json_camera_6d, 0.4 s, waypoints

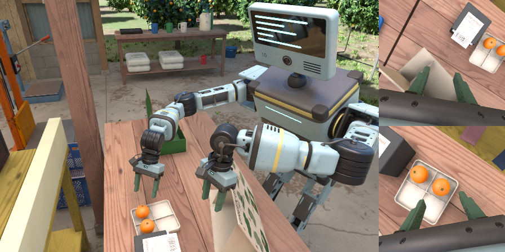R -171 254 1040, -16 97 16, -90 -21 37, 69. L 67 225 800, -14 91 38, -58 -38 72, 50. Base. Camera 835, 0 -87 -48
{"right": {"position": [-0.171, 0.254, 1.040], "rotation": [-0.396, 0.079, -0.915, -0.903, -0.212, 0.373], "gripper": 0.069}, "left": {"position": [0.067, 0.225, 0.800], "rotation": [-0.802, 0.124, -0.584, -0.581, -0.385, 0.717], "gripper": 0.050}, "base": [0.000, 0.000, 0.000]}

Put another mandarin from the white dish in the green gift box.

{"right": {"position": [-0.184, 0.331, 1.050], "rotation": [-0.397, 0.079, -0.915, -0.903, -0.213, 0.373], "gripper": 0.069}, "left": {"position": [0.067, 0.225, 0.800], "rotation": [-0.802, 0.125, -0.584, -0.581, -0.386, 0.716], "gripper": 0.050}, "base": [0.000, 0.000, 0.000]}
